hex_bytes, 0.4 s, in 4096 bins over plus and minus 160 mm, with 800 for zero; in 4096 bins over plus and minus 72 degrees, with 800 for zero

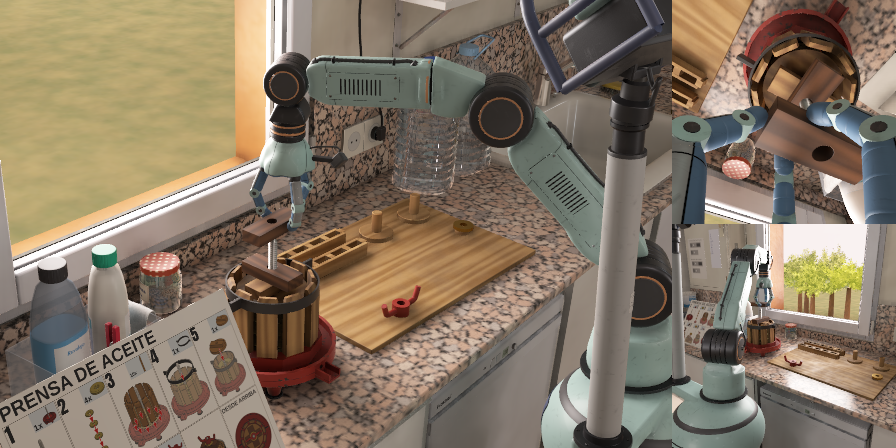R -57 766 1538, 0 100 0, -61 0 -79, 38, tips 0 -24 145, 26 15 146, -25 14 146. Base. Camera 1060, 2 45 89, 100 -4 0

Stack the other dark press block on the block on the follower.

7FC7D68D07D58027FFD5F80080080080080080080180D800800800800
